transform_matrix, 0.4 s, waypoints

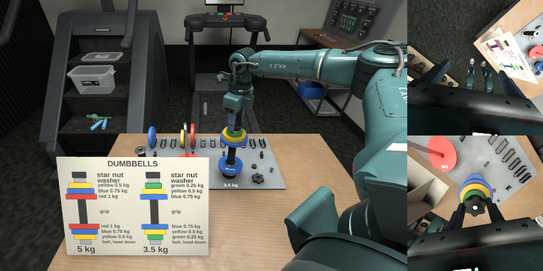R 481 -463 265, 0 0 -100, 31 -95 0, 48. L 547 180 496, 0 0 -100, 0 -100 0, 110. Base. Head -36 39. Camera 99 -51 658, 63 -46 -63, -59 -81 0
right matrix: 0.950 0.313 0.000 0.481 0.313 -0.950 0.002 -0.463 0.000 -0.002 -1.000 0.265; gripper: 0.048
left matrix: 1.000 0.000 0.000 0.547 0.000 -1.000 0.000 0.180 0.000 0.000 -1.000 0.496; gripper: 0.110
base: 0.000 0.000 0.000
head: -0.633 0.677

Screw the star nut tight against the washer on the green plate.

right matrix: 0.786 -0.619 -0.005 0.480 -0.619 -0.786 -0.003 -0.462 -0.002 0.006 -1.000 0.265; gripper: 0.038
left matrix: 1.000 0.000 -0.001 0.547 0.000 -1.000 0.000 0.180 -0.001 0.000 -1.000 0.496
